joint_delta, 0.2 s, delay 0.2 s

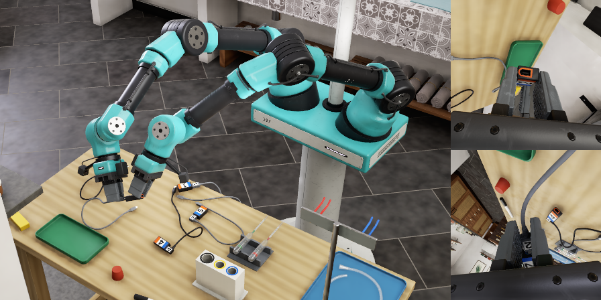R joints 0 60 56 21 44 -130, 854 -182 133, 36 54 -76, -81 -23 -55, 15. L joints -27 64 75 -67 29 0, 819 -122 166, 58 -8 -81, 80 23 55, 24. Camera 1722 921 1362, -61 -50 -61, -63 77 0

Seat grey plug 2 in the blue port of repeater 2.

R499497504500499501485 L500500500500500501476
